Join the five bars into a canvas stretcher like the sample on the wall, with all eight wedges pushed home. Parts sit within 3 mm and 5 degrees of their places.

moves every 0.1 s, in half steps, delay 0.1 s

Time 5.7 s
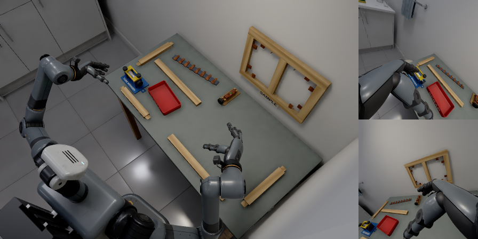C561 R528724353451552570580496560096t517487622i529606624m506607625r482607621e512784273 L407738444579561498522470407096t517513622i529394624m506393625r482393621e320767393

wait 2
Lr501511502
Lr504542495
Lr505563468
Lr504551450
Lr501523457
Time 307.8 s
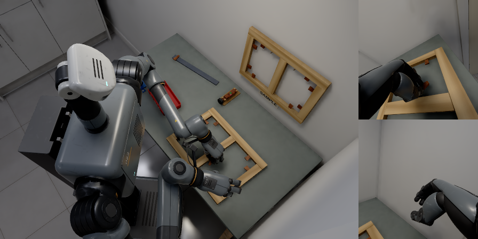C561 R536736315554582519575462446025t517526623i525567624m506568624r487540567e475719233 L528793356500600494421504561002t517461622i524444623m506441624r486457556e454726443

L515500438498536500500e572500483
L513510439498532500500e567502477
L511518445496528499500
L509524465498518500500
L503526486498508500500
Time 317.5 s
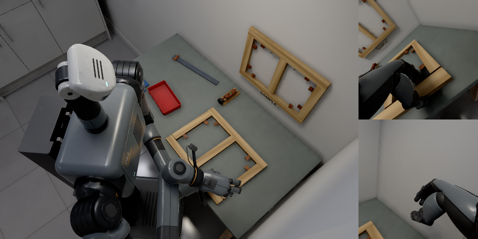C561 R536736315554582519575462446025t517526623i525567624m506568624r487540567e475719233 L524803330500600497417499444050t516488624i526421624m506421624r487460562e450749391

Lt504463491i498520496m500519495r500500497
Lt504465492i498519497m500517496
L500500500t504468493i499517497m500516496r500499498
Lt504470494m500515496r500499498
Lt504472494i499516497
L502500500t503473495i499515497m500514496r500499499
L506500501t503474496i499515498m500513497
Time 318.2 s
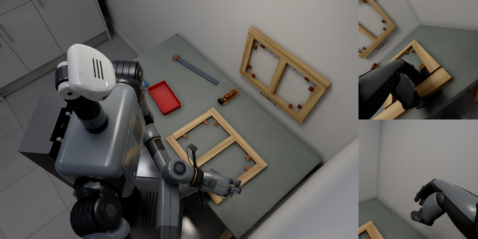C561 R536736315554582519575462446025t517526623i525567624m506568624r487540567e475719233 L524803330500600497417499444051t516489624i526421625m506422624r487459557e450749391

L508500502t503473496i499514498m500513497r500499499
L506500501t503472495
Lt502478497i499511498m500510498
Lt501493500i500504500m500503500
Lt500501500i500499500m500499500r500500501
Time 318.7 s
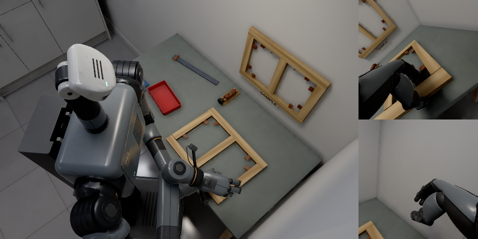C561 R536736315554582519575462446025t517526623i525567624m506568624r487540567e475719233 L526803330500600497417498444051t516489624i526422625m506422624r486457556e451749391

Lt500501500i500499500m500499500
Lt500501500i500498500m500498500
Lt500501500i500498500m500498500
Lt500503500i500496500m500496500
hold
Lt500503500i500496500m500496500r500501503
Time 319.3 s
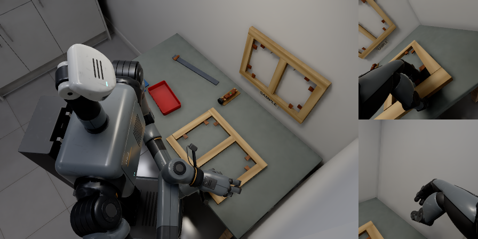C561 R536736315554582519575462446025t517526623i525567624m506568624r487540567e475719233 L526803330500600497417498444058t516493624i527418625m506418625r486457557e451749391

Lt501501500i500496500m500496500r500501505
L500494500t501501500i500496500m500495500r500501505
L500468500r500501505e505500503
L499442504500498500500t500497500i500503500m500503500r500501505
L495448530502492500500t500491500i499509500m500510500r500501504
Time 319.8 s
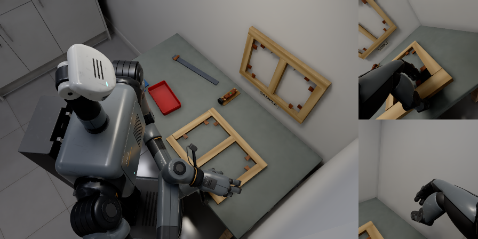C561 R536736315554582519575463446025t517526623i525567624m506568624r487540567e475719233 L526800330500600497417498444067t517496624i527412625m506412624r487459563e451749391

L488468559501484502500t500488500i499512500m500512500
L481486584500478502500t500489500i499512500m500512500
L480496600500474500500t500490500i499512500m500512500e457492549
L478500606502472500500t500491500i499505500m500505500
L479500604502472500500t500495500m500502500
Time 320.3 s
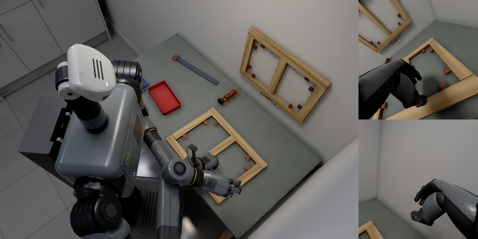C561 R536736315554582519575463446025t517526623i525567624m506568624r487540567e475719232 L522792348500600497427498432037t517482624i526428625m506428625r487460567e443748400

L479500604502472500500t500493499i500506499m500505499r500500499
L479500604502474500500t500499500i500503500m500502500r500499500e455482540
L479500602502474500500t500497499m500502499r500499500e460480538
L481498604502472500500t501487497i500505498m500505498r500500498e459478533
L481500602502472500500t500499500i500499500m500500501r500501500e460478527
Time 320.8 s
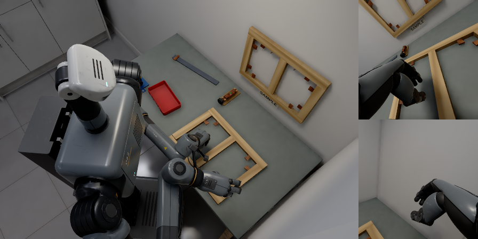C561 R536736315554582519575463446025t517526623i525567624m506568624r487540567e475719232 L516792377500600497447498415025t517475623i525433625m506433624r487459566e429743411

L479500602502472500500m500498501e463478524
L479500604502472500500e464478522
L478500606502472500500m500499500e467478519
L479498604500472500500e471480516
L481498602500472500500e476482513
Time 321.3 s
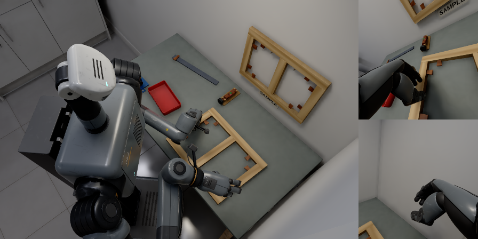C561 R536736315554582519575463446025t517526623i525567624m506568624r487540567e475719232 L511792407500600498472498404024t517473623i525432625m506432624r487460566e419737418

L481500602502474500500e481484510
L479500604502474500500e485486509
L479500604502472500500e490490508
L481500604502472500500e498494508
L481500604502472500500e502496509
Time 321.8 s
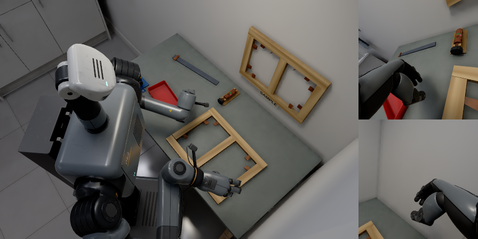C561 R536736315554582519575462446025t517526623i525567624m506568624r487540567e475719232 L505792436501600497498497400024t517473623i525432625m506433624r487460566e414732421

L479498604502472500500e505498512
L481498602502474500500e511500513
L481498604502474500500e517500516
L480498606502472500500e522500518
L480498606502472500500e528500521
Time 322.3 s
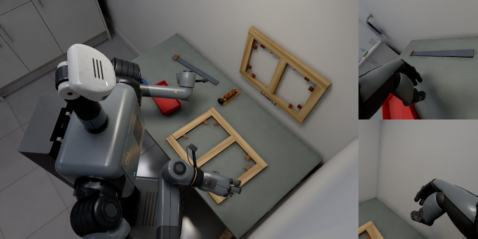C561 R536736315554582519575463446025t517526623i525567624m506568624r487540567e475719232 L499792465501600498524497403024t517473623i525432625m506433624r487460566e416732424

L481500604502472500500e531500524
L481498604502472500500e537500527
L479496604502472500500e540496530
L478498606502472500500e545494534
L481498604502474500500e551490535
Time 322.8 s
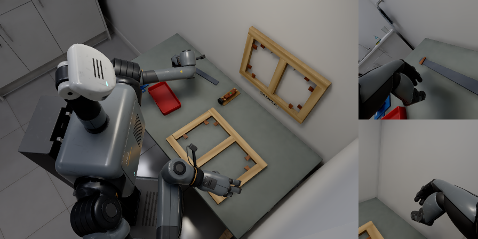C561 R536736315554582519575463446025t517526623i525567624m506568624r487540567e475719232 L493792495501600498550498413024t517473623i525432625m506433624r487460566e425732431

L481498602502474500500e557486537
L480500600502474500500
L482502588502478500500
L489512553502486500500
L496520517
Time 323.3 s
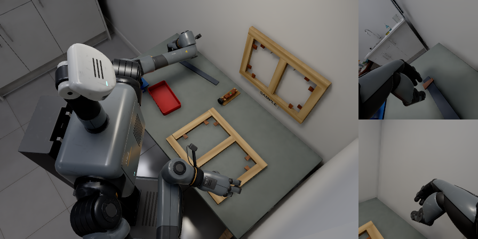C561 R536736315554582519575462446025t517526623i525567624m506568624r487540567e475719232 L488793522501600497569497428024t517473623i525432625m506433624r487460566e442728441

L498514501
hold
hold
hold
hold
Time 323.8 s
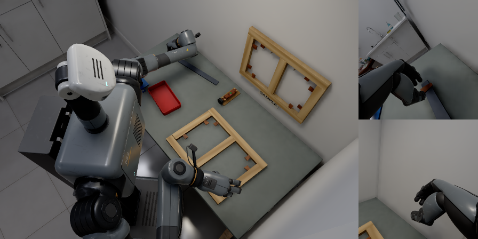C561 R536736315554582519575462446025t517526623i525567624m506568624r487540567e475719232 L487796524501600498571498429024t517473623i525432625m506433624r487460566e445727441

L498510501
L493518504
L491522504
L493520504
L498518501
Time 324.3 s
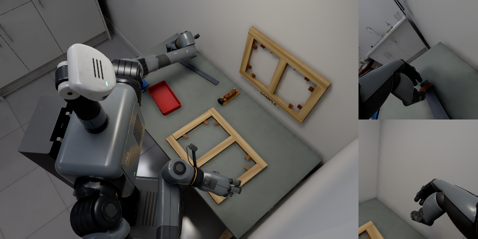C561 R536736315554582519575462446025t517526623i525567624m506568624r487540567e475719233 L486799525501600498571498429024t517473623i525432625m506433624r487460566e446728441

L500516500
L500516500500498500500
L498514500
L500508500
hold
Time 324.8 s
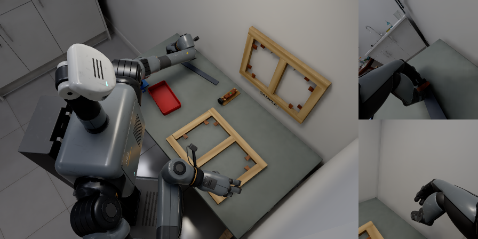C561 R536736315554582519575463446025t517526623i525567624m506568624r487540567e475719233 L486803525501600498571498430024t517474623i525433625m506433624r487460566e448728441

hold
hold
L500504498
L500502498t500498500i500502500m500502500
Lt500496500i500505500m500505500
L500500500
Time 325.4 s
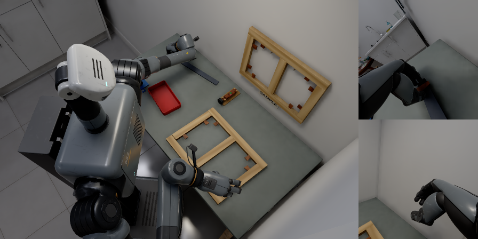C561 R536736315554582519575462446025t517526623i525567624m506568624r487540567e475719232 L486803525501600498571498430024t517473623i525433625m506433624r487460566e448728441

Lt500496500i499505500m500505500
Lt500497500i499505500m500505500
Lt500497500i499505500m500505500
Lt500497500i499506500m500505500
Lt500501500i499506500m500499500
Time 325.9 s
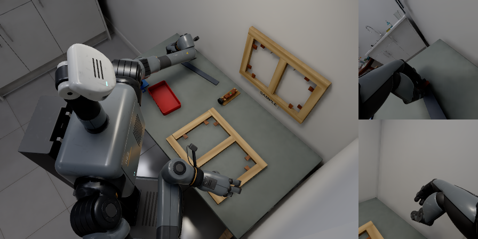C561 R536736315554582519575462446025t517526623i525567624m506568624r487540567e475719233 L486803525501600498571498430012t517468623i525440625m506440625r487460566e448728441

Lt500497499i500502499m500501499
L498502500t501493498i500502498m500503498r500499498
Lt501492498r500500497
Lr500500497
Li500502499r500500497
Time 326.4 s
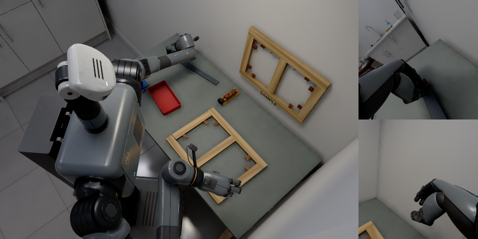C561 R536736315554582519575463446025t517526623i525567624m506568624r487540567e475719232 L486803525501600498571498430006t517466623i524443624m506443624r487460565e448728441

Li500502500m500502500
Lt500496499i500502500r500499498
Lt500495499i500502500m500503499r500499498
Lt500494498i500503499r500500497
Lm500503499r500499497
hold
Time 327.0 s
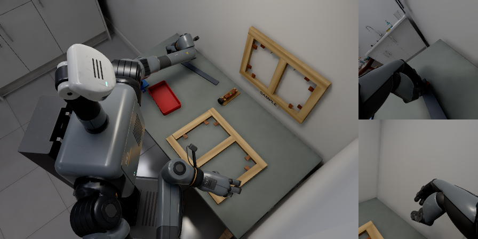C561 R536736315554582519575463446025t517526623i525567624m506568624r487540567e475719232 L486803525501600498571498430003t517464622i524445624m506444624r487459560e448728441

L500502500r500499498
Lr500499498
L500498500
L500488500
L500476500
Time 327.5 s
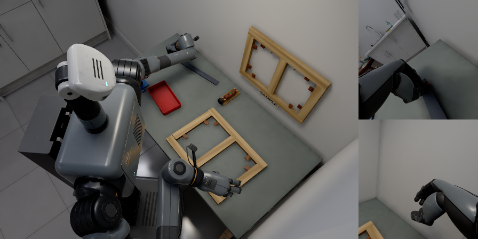C561 R536736315554582519575462446025t517526623i525567624m506568624r487540567e475719232 L486803525501600498571498430002t517463622i524446623m506443624r486457556e448728441

L500464498
L500462498
L500476500
L502492500
R500500500 L502498500
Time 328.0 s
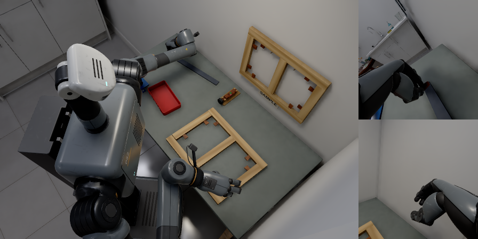C561 R536736315554582519575462446025t517526623i525567624m506568624r487540567e475719233 L486795525501600498571498430002t517463622i524446623m506443624r486457556e444727441

hold
hold
Le506510491
L502500500e520522476
Le530528470
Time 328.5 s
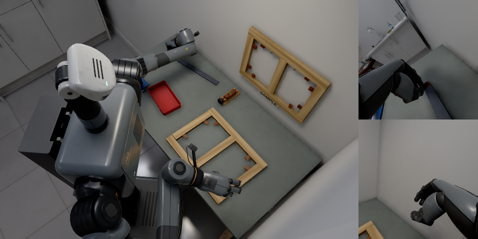C561 R536736315554582519575462446025t517526623i525567624m506568624r487540567e475719232 L486794525501600498571498430002t517463622i524446623m506443624r486457556e445728441

L502500499e532526471
L500500498500502500500e532522471
L498500500e521514481
L498500500500500500500
hold
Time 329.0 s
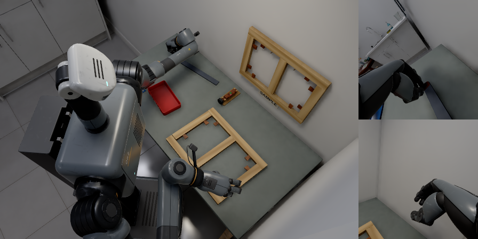C561 R536736315554582519575462446025t517526623i525567624m506568624r487540567e475719232 L486795525501600498571498429002t517463622i524446623m506443624r486457556e452734434

L500500500
hold
L501494496500502500500
R500500500 L503468480500514500500
L503448464500528500500
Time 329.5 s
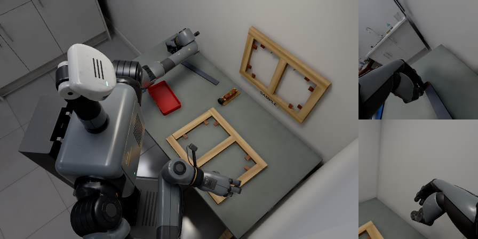C561 R536736315554582519575462446025t517526623i525567624m506568624r487540567e475719232 L486793525501600498569498428002t517463622i524446623m506443624r486457556e452735434

L502460459500534500500
L503486464498534500500
L504500468498536500500
L505504470498536500500
L504504468498536500500
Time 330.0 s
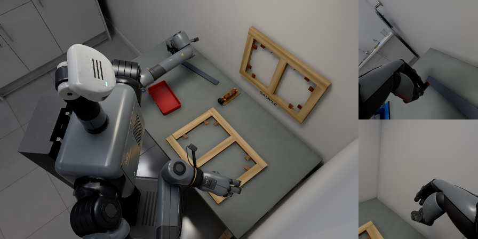C561 R536736315554582519575462446025t517526623i525567624m506568624r487540567e475719233 L487786515501600498543498410002t517463622i524446623m506443624r486457556e438738426

L502500467499534498500
L504500468499534498500
L504502466498536500500e452490486
L504502468498536500500
L501502469498536500500
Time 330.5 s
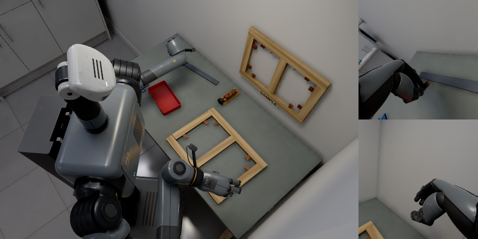C561 R536736315554582519575462446025t517526623i525567624m506568624r487540567e475719233 L488786506500600498510498401002t517463622i524446623m506443624r486457556e425738420

L501502469499536498500
L501500469499536498500
L502500467498534500500
L502502467498534500500
L504502468499536498500
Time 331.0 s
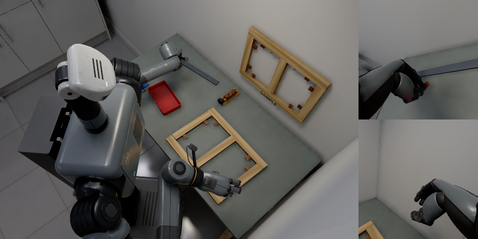C561 R536736315554582519575462446025t517526623i525567624m506568624r487540567e475719233 L488786497500600497476498403002t517463622i524446623m506443624r486457556e414734417

L503502470499536498500
L501500469498534500500
L501500469498534500500e465468510
L502500467499536498500
L501502469499536498500
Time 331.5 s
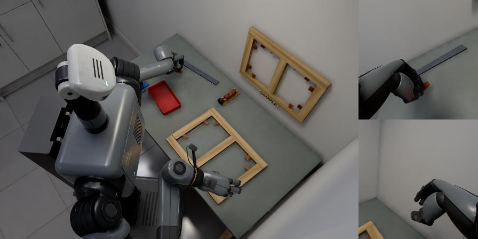C561 R536736315554582519575462446025t517526623i525567624m506568624r487540567e475719233 L489787489500600497445498417002t517463622i524446623m506443624r486457556e404728417

L501500469498534500500
L502500467498534500500
L504502468498536500500
L501502469498536500500
L501500469499536498500
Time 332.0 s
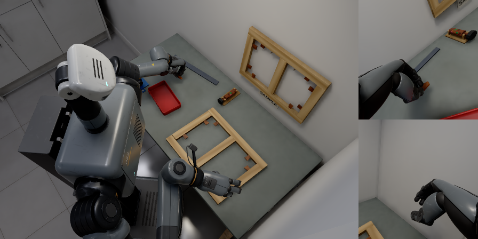C561 R536736315554582519575462446025t517526623i525567624m506568624r487540567e475719233 L490787480500600497420498440002t517463622i524446623m506443624r486457556e397718421

L501500469499534498500
L501500469496534499500e491462527
L504500468496536499500e495472521
L504500468499536498500e498480516
L501500469499534498500e499484512
